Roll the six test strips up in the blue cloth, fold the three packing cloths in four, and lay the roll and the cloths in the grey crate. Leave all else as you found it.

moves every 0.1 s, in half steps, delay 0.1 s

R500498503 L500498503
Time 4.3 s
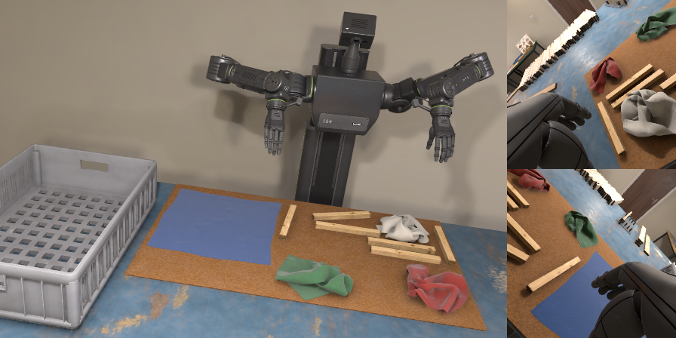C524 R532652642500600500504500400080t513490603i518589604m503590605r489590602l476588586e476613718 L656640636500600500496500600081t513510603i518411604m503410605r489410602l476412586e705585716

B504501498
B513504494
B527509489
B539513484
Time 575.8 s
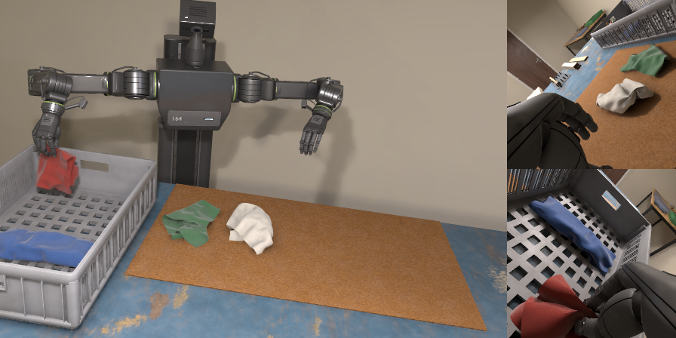C524 R367658595501599511492511401000t512529605i518541605m502541605r489539602l477539592e329630675 L556652641493599484538517591040t513487604i518434605m503435605r489434602l477432592e579628740

R498532479503500500500
R498540469507500500500
R497536456510500500500
R497530446513500499500
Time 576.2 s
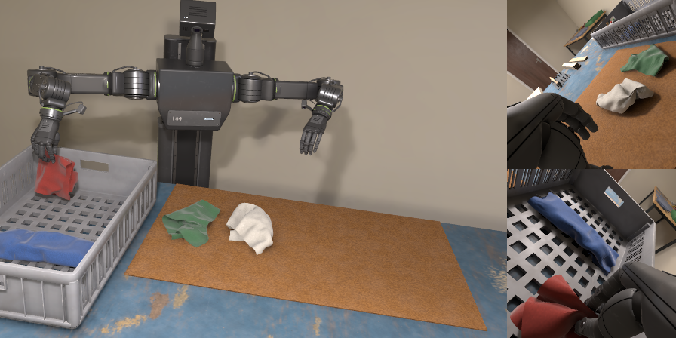C524 R367662592501599512492512401000t512529605i518541605m502541605r489539602l477539592e329629673 L556652641493599484538517591040t513487604i518434605m503435605r489434602l477432592e579628740

R494524442516500499500
R496520440516500499500
R496520440516500499500
R496520440516500499500e539496432
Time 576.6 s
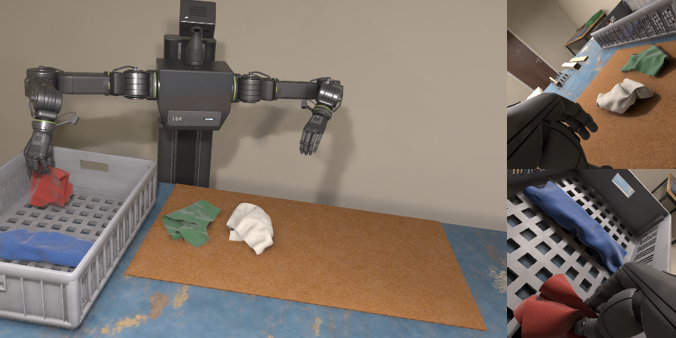C524 R366667582502598522492522403000t512529605i518541605m502541605r489539602l477539592e333626663 L556652641493599484538517591040t513487604i518434605m503435605r489434602l477432592e579628740

R496522440516500499500e544496431
R497524442514500500500
R496524443512500501500
R497526446510500500500
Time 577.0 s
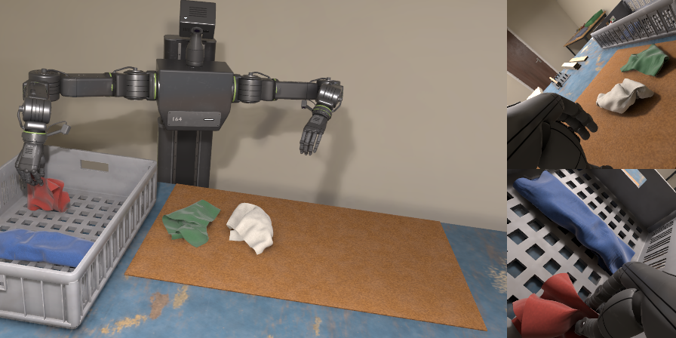C524 R366671572503595531493531405000t512529605i518541605m502541605r489539602l477539592e341625651 L556652641493599484538517591040t513487604i518434605m503435605r489434602l477432592e579628740

R496524453508500499500
R496522460507500500500
R498518472504500501500
R497512480
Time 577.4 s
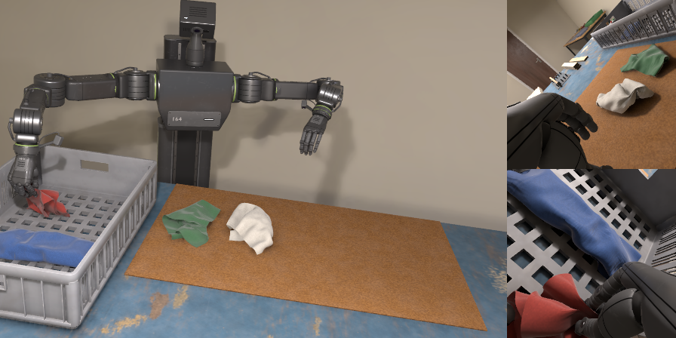C524 R365676563503593537493537408000t512529605i518541605m502541605r489539602l477539592e349625642 L556652641493599484538517591040t513487604i518434605m503435605r489434602l477432592e579628741

R500506490502500501500
hold
hold
R499498502
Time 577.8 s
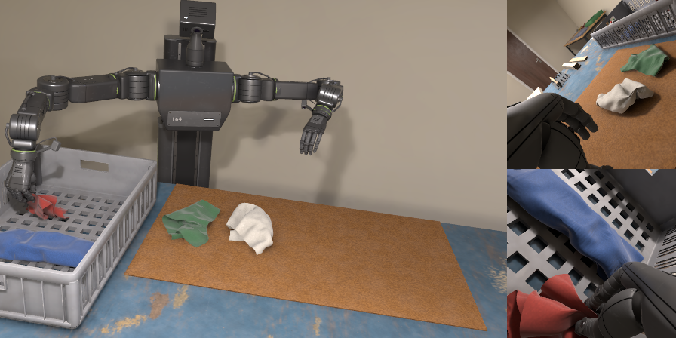C524 R365677560503592539493539408000t512529605i518541605m502541605r489539602l477539592e352626639 L556652641493599484538517591040t513487604i518434605m503435605r489434602l477432592e579628741

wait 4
R498506496
R498514489497500500500
R498524482496500499500
R499528477
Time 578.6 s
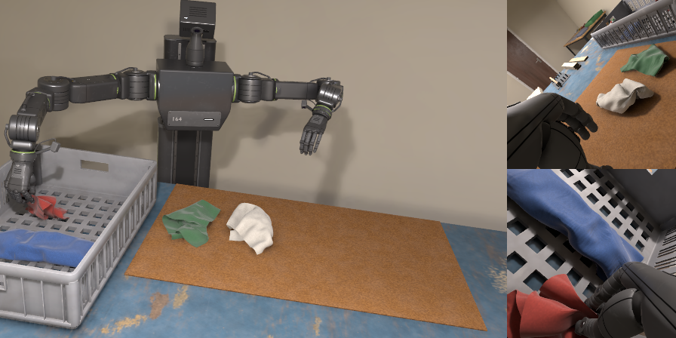C524 R364678559503592539493539408000t512529605i518541605m502541605r489539602l477539592e353626638 L556652641493599484538517591040t513487604i518434605m503435605r489434602l477432592e579628741

R499530477493500500500
R498530479490500500500
R498530482486500502500
R498530486484500501500
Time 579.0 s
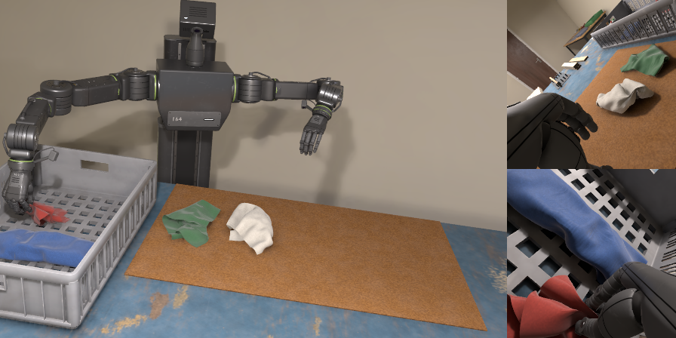C524 R364684555503593535493536407000t512529605i518541605m502541605r489539602l477539592e355629636 L556652641493599484538517591040t513487604i518434605m503435605r489434602l477432592e579628741

R500526490484500501500
R499520494487500501500
hold
R500504500
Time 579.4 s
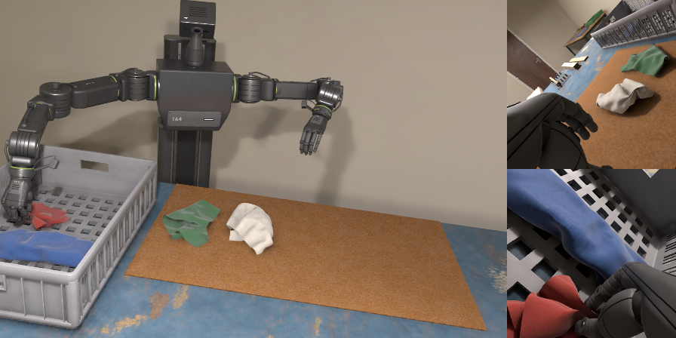C524 R364689552502596527493528404000t512529605i518541605m502541605r489539602l477539592e354631637 L556652641493599484538517591040t513487604i518434605m503435605r489434602l477432592e579628741

hold
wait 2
R500496500t502523491i499489495m502496498r500502500l499502500
R498496499t501509496i500502499m501505500r500507500l498509501
R500494497t500493499i500516501m500518501r500518501l498523501
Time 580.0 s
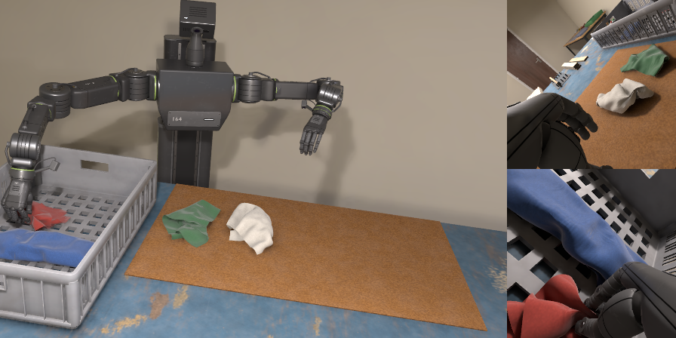C524 R364689552502596526493526404000t513529605i519541605m502541605r489539602l477540592e354631637 L556652641493599484538517591040t513487604i518434605m503435605r489434602l477432592e579628741

R500494497t500486500i499519501m501521501r499520501l500522500
R500492497t500483500i499519499m501516499r501514500l502515499
R500492497t500490500i498510499m501507499r501508499
R500492497t500497500r501505499l501503499
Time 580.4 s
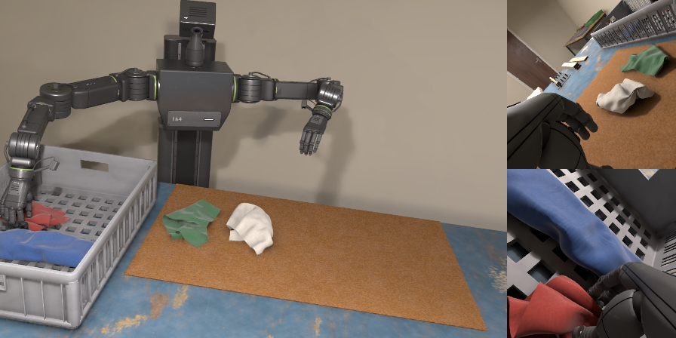C524 R364689551502596526493526404029t513518605i519559606m503561606r489559603l476563592e355631636 L556652641493599484538517591040t513487604i518434605m503435605r489434602l477432592e579628741

R500494497
R500494497
R500494497i501500500
R500494497
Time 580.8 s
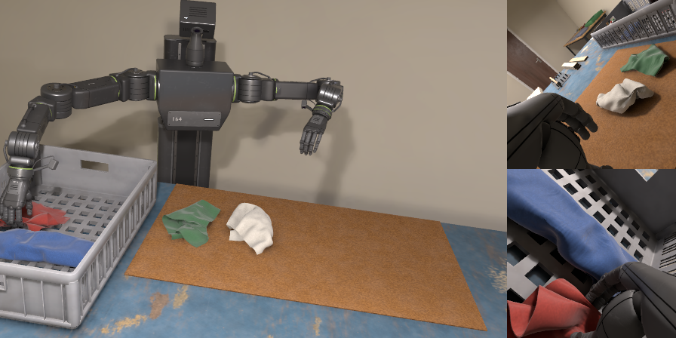C524 R364688550502596526493526404035t513515605i517563605m503563605r490563602l477565592e356631636 L556652641493599484538517591040t513487604i518434605m503435605r489434602l477432592e579628741

R500494497
R500492497
hold
R500492500
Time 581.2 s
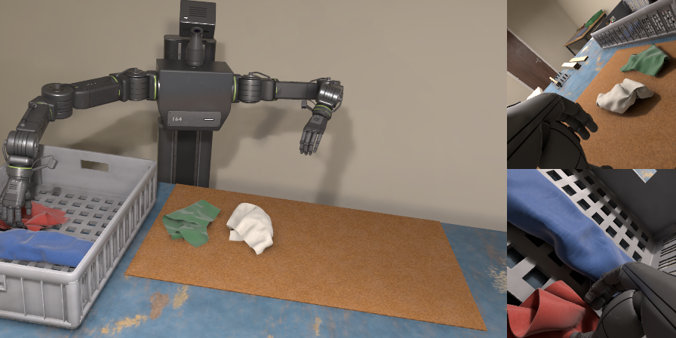C524 R364687550502596526493526404035t513515605i518563605m503563605r490564602l477566592e357631635 L556652641493599484538517591040t513487604i518434605m503435605r489434602l477432592e579628741

R499492502
hold
hold
hold
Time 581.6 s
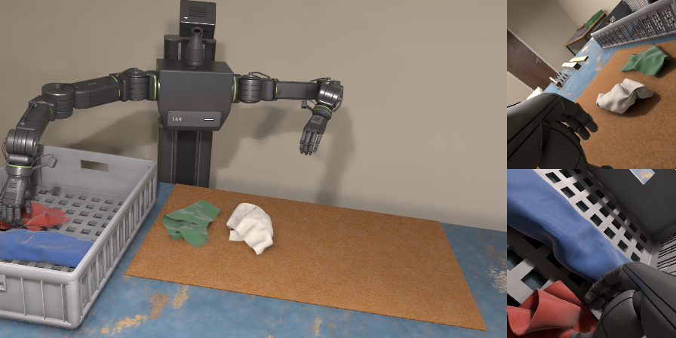C524 R364686549502596526493526404035t513515605i518563605m503563605r490564602l477566592e357630635 L556652641493599484538517591040t513487604i518434605m503435605r489434602l477432592e579628741

R502488504497500500500
R504474508493500500500
R506454512490500500500
R512442518487500501500e466476530
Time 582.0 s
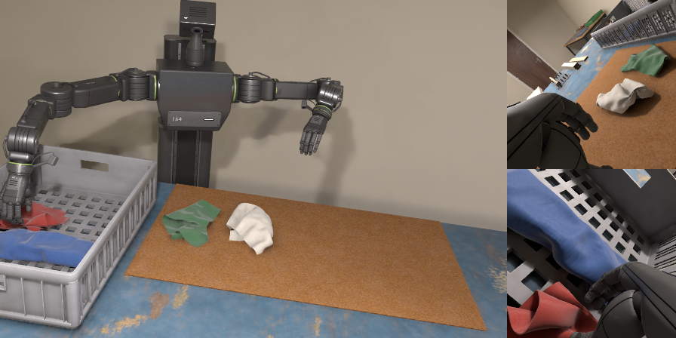C524 R364683550502597524493524403035t513515605i518563605m503563605r490564602l477566592e356630636 L556652641493599484538517591040t513487604i518434605m503435605r489434602l477432592e579628741

R521442529484498501500e458474539
R532452542484496501500
R541470553486494500500
R547484558488492499500
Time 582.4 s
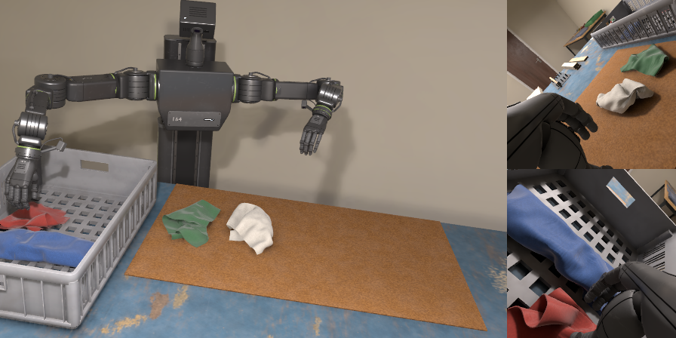C524 R368674554500599515494515401035t513515605i518563605m503563605r490564602l477566592e348626642 L556652641493599484538517591040t513487604i518434605m503435605r489434602l477432592e579628741

R547492558488492499500
R544494556491492499500
R539496549493494500500
R532496542494494498500
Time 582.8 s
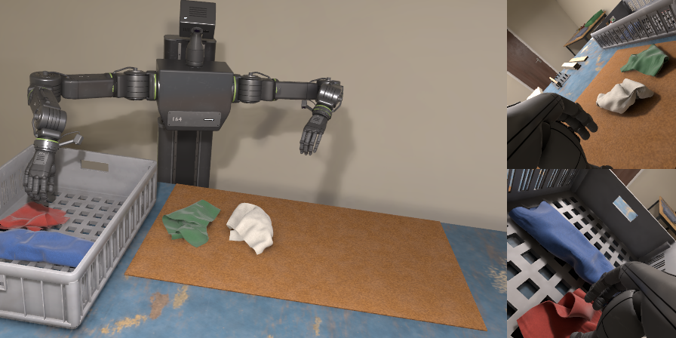C524 R376673564500600508498508400035t513515605i518563605m503563605r490564602l477566592e342626650 L556652641493599484538517591040t513487604i518434605m503435605r489434602l477432592e579628740

R524498532496496499500
R518498523496496499500
R510500514
hold
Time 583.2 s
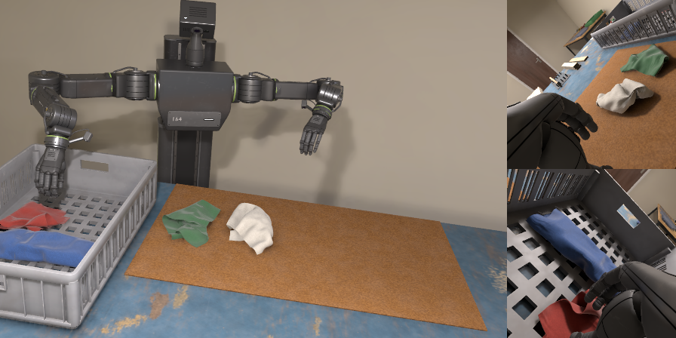C524 R380673568500600505501505400035t513515605i518563605m503563605r490564602l477566592e339627653 L556652641493599484538517591040t513487604i518434605m503435605r489434602l477432592e579628740

hold
hold
R503504502500510500500
R509510501497520500500
R513516502494530501500
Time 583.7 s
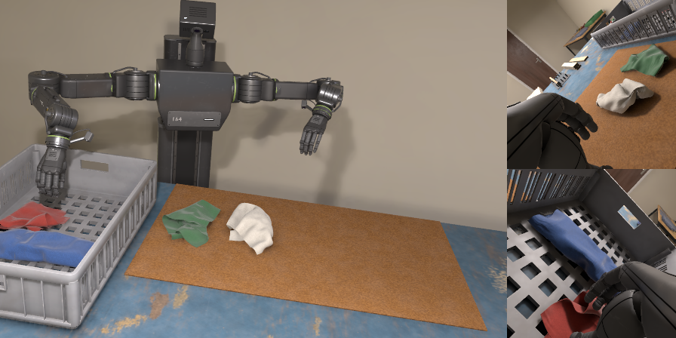C524 R380673569500600505500505400035t513515605i518563605m503563605r490564602l477566592e339627654 L556652641493599484538517591040t513487604i518434605m503435605r489434602l477432592e579628740

R515520503493534503500
R515520503493538503500
R516522502493538503500
R516522502492540501500
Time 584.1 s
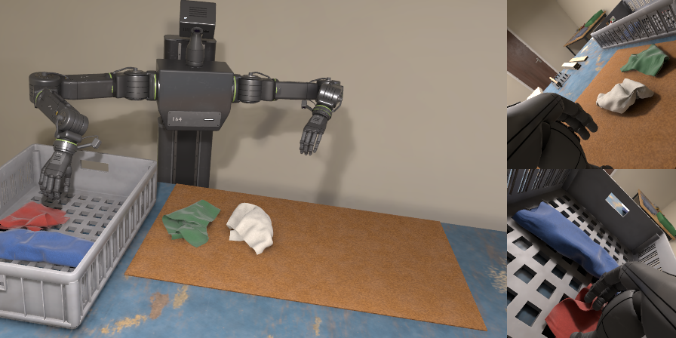C524 R383676569499600502481502402035t513515605i518563605m503563605r490564602l477566592e340628651 L556652641493599484538517591040t513487604i518434605m503435605r489434602l477432592e579628740

R518522503492538501500e526498470
R518524503492538501500
R516526502493538503500
R513532502493536503500e530500468
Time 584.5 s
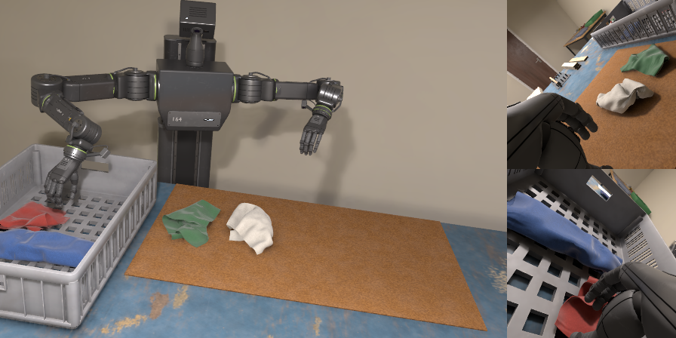C524 R386680569498600497459497409035t513515605i518563605m503563605r490564602l477566592e344628647 L556652641493599484538517591040t513487604i518434605m503435605r489434602l477432592e579629740

R510538503493532503500e533496467
R508544503496522502500e526496474
R503544502e521492481
R500536503
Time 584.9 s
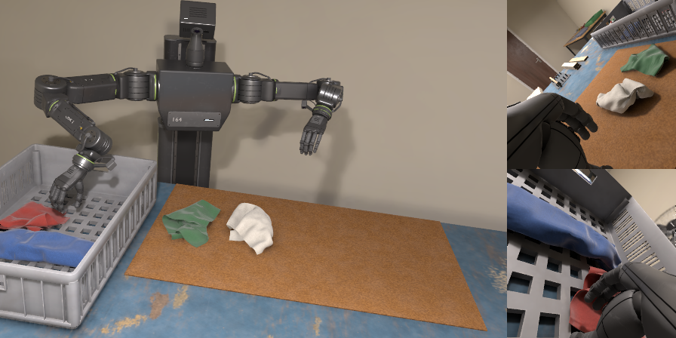C524 R388687569496600494442493419035t513515605i518563605m503563605r490564602l477566592e349627642 L556652641493599484538517591040t513487604i518434605m503435605r489434602l477432592e579629740

R499528502
hold
hold
hold
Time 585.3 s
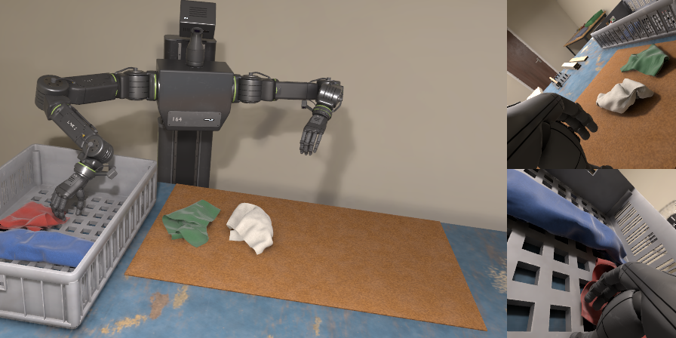C524 R388692569496600495441493420035t513515605i518563605m503563605r490564602l477566592e350627640 L556652641493599484538517591040t513487604i518434605m503435605r489434602l477432592e579628740

hold
Rt500505500i500496500m500495500r500495500l500494500
R498500499499500502500
Rt500505500i500496500m500495500r500495500l500495500
R497500498497500500500t500505500i500496500m500495500r500495500l500495500
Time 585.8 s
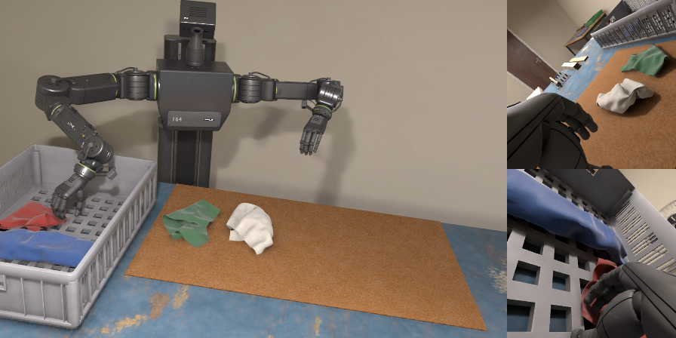C524 R388692569495600494441493420027t513519605i518560605m503559605r490559602l477560592e350627640 L556652641493599484538517591040t513487604i518434605m503435605r489434602l477432592e579628740

R497498498497500500500t500504500i500496500m500495500r500495500l500495500
Rt500504500i500496500m500495500r500495500l500495500
R497498498t500504500i500496500m500495500r500495500l500495500
R498498499499500502500t500505500i500496500m500495500r500495500l500495500
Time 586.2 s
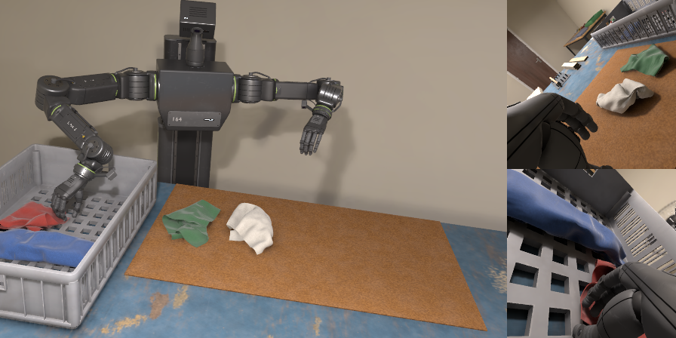C524 R387692568495600493441491420017t513524605i518555605m503553605r490553602l477555592e350628640 L556652641493599484538517591040t513487604i518434605m503435605r489434602l477432592e579628740

R497498498t500505500i500496500m500495500r500495500l500495500
R497498500497500500500t500505500i500496500m500495500r500495500l500495500
R496498499497500500500t500505500i500496500m500495500r500495500l500495500
Rt499505500i500496500m500495500r500495500l500495500
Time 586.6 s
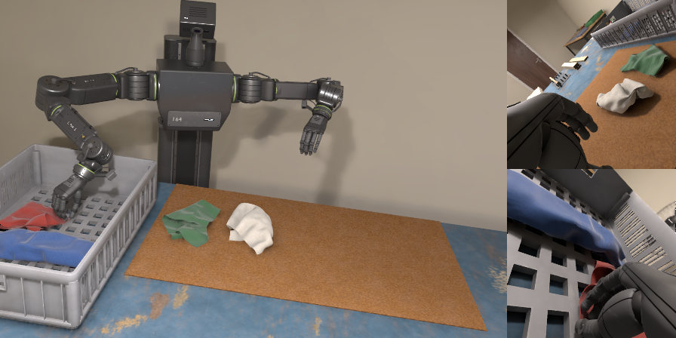C524 R387692567494600492441490420006t513530605i518550605m503547605r490547602l477548592e351628640 L556652641493599484538517591040t513487604i518434605m503435605r489434602l477432592e579628740

R497498498499500502500t499505500i500496500m500495500r500495500l500495500
R497500498499500502500t500506500i500496500m500494500r500494500l500495500
Rt500506499i500495500m500495499r500495500l500495500
R498500499497500500500t500506499i500495500m500496499
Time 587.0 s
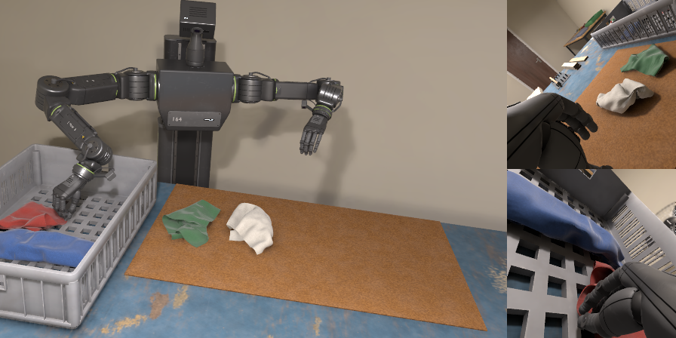C524 R386692567493599491441489420000t513535605i518546605m503541606r490541603l477542592e351628640 L556652641493599484538517591040t513487604i518434605m503435605r489434602l477432592e579628740

R498498499i500495499m500497499
R497498498499500502500i499494498
R496498499499500502500t501506498i499497499
R497498500t501511496i499495498m501496498
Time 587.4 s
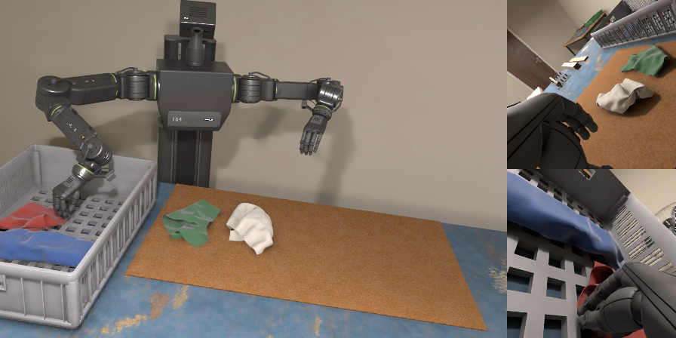C524 R386692566493599491441488420000t512535605i518543606m503540606r490539602l477540592e351628640 L556652641493599484538517591040t513487604i518434605m503435605r489434602l477432592e579628740

Rt501512496i499494498
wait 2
R498492503
R497484505
R497478508
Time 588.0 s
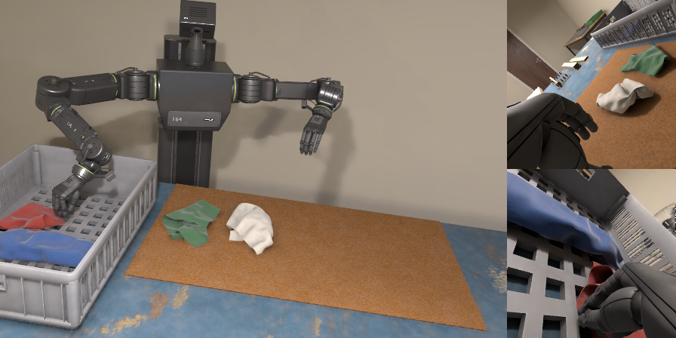C524 R386692566493599490441488420000t512537605i518544606m504540606r490539602l477540592e351628640 L556652641493599484538517591040t513487604i518434605m503435605r489434602l477432592e579628740

R497480508
R495486507
hold
hold
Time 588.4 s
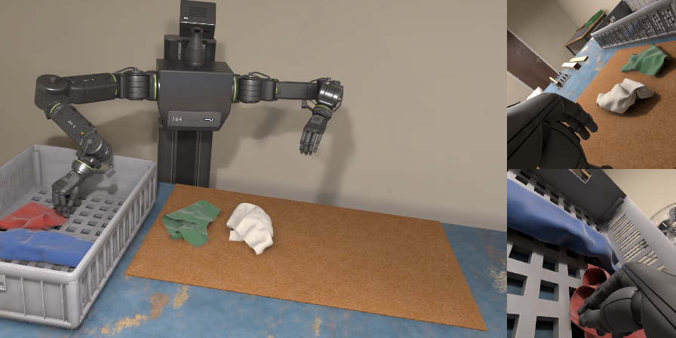C524 R386689567493599490441488420000t512537605i518544606m504540606r490539602l477540592e349627641 L556652641493599484538517591040t513487604i518434605m503435605r489434602l477432592e579628740

Rt500500499i500498499m500502499r500503500l500502500
Rl500504500
Rt501501499m500501499r500503500
Rt501506498i499496499m500499499
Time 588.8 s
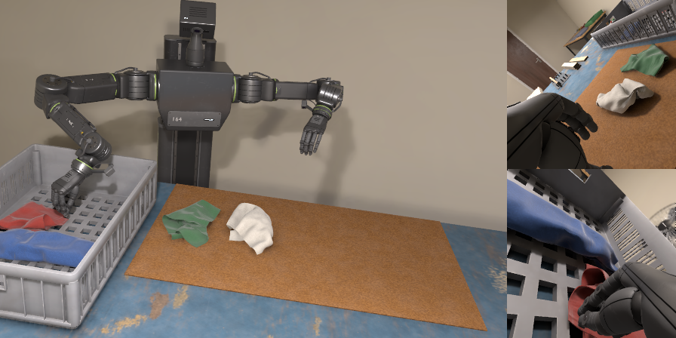C524 R385689567493599490441488420000t512536605i518543606m504542606r490541602l477541592e349627641 L556652641493599484538517591040t513487604i518434605m503435605r489434602l477432592e579628740

hold
hold
Rt501504499i500496499
hold
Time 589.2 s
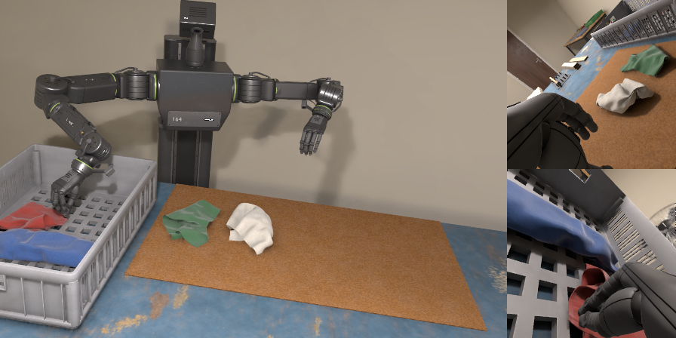C524 R385689567493599490441488420000t512536605i518543606m503542605r490542602l477544592e349627641 L556652641493599484538517591040t513487604i518434605m503435605r489434602l477432592e579628740

Rt501504499i500497499
Rt501503499
hold
Rt500502499i500499500
Rt500503499
hold
Rt501504499i500497499
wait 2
R501492498501494498500
R501482496501490498500
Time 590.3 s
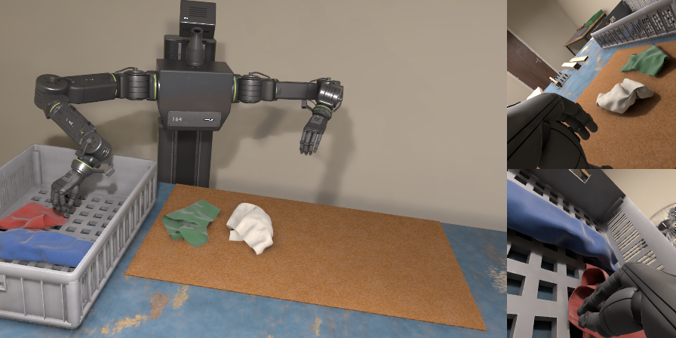C524 R385689567493599490441488420000t512536605i519543606m503542605r490542602l477544592e349627641 L556652641493599484538517591040t513487604i518434605m503435605r489434602l477432592e579628740

R499472492504482498500
R498466489504478498500
R498466489505476496500
R500468490504480498500
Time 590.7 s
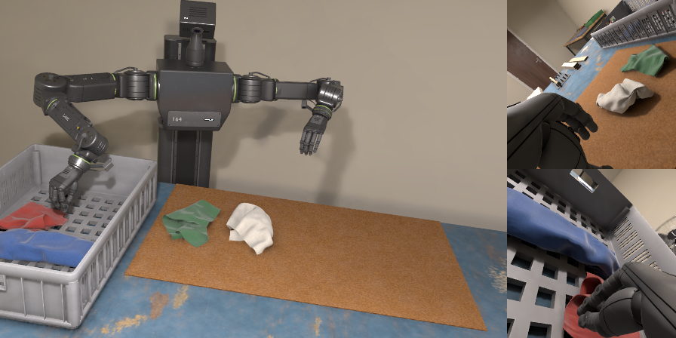C524 R385684566495600492450490414000t512536605i519543606m503542605r490542602l477544592e348626643 L556652641493599484538517591040t513487604i518434605m503435605r489434602l477432592e579628740

R500476493504484498500
R501482496501488498500
R500488497501492498500
hold
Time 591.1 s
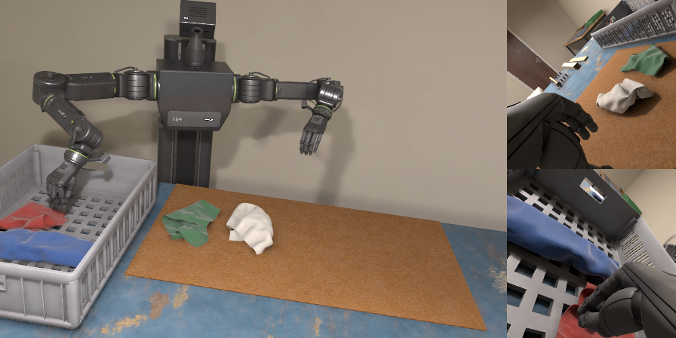C524 R386680564497600493458493410000t512536605i519543606m503542605r490542602l477544592e346625644 L556652641493599484538517591040t513487604i518434605m503435605r489434602l477432592e579628740

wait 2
R499500502
Rt500503499i499499500
Rt500496501i500507502m500497497r500499499
Rt500479503i500520503m501490484r502491490l503496497
Rt499468502i498535501m502491468r503486472l508487484
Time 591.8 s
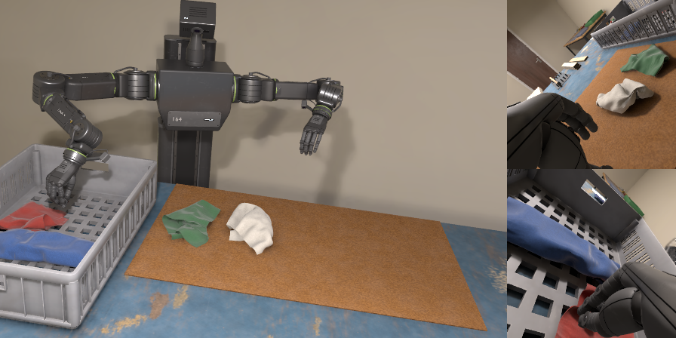C524 R386680564497600494459493409000t512536605i518545606m503541604r490542602l477544592e346625645 L556652641493599484538517591040t513487604i518434605m503435605r489434602l477432592e579628740

Rt501465499i496534498m501497466r501492461l507487468
Rt501474497i496525496m501505476r500502467l502494467
Rt501482496i496514496r500505484l500502477
Rm500502496r500502495l499503491
